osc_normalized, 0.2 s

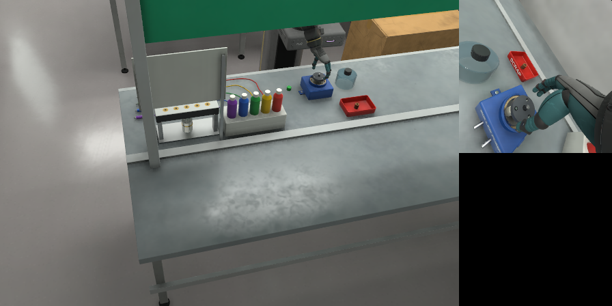R 457 -46 107, 0 0 -100, 92 39 0, 65, tips 13 0 105, 20 78 106, 6 79 106. Base. Camera 1865 -761 1249, -66 16 -74, 19 98 3

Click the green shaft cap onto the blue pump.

[-0.003, -0.017, 0.022, 0.000, 0.000, 0.000, -0.61, 0.000, 0.007, 0.000, 0.000, 0.000, 0.000, 0.000, -0.007, 0.000, 0.000, 0.000, 0.000]
